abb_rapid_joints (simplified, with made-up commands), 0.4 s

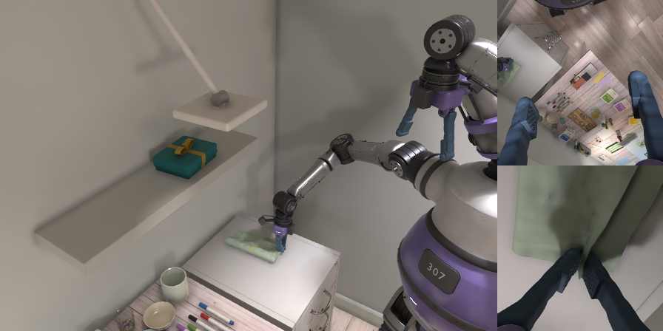R joints -17 70 -8 99 -112 63 66, 343 -514 744, 8 5 -100, -81 -58 -10, 2. L joints 155 -2 -99 56 -27 115 -112, 307 -30 1434, 0 0 -100, 0 100 0, 100. Torso joints 257. Camera 931 444 1816, -37 -77 -52, -90 44 -2
T_ROB_R: MoveAbsJ [-17.2,70.0,-8.4,98.9,-112.4,63.3,65.5], v10, fine, tool0;
T_ROB_R: g_MoveTo 1.7;
T_ROB_L: MoveAbsJ [155.2,-2.1,-99.5,56.1,-26.7,114.9,-112.4], v10, fine, tool0;
T_ROB_L: g_MoveTo 100.0;
Set_torso [256.9];

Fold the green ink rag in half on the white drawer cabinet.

T_ROB_R: MoveAbsJ [-28.4,72.7,0.0,100.4,-107.0,55.1,62.7], v150, fine, tool0;
T_ROB_R: g_MoveTo 0.3;
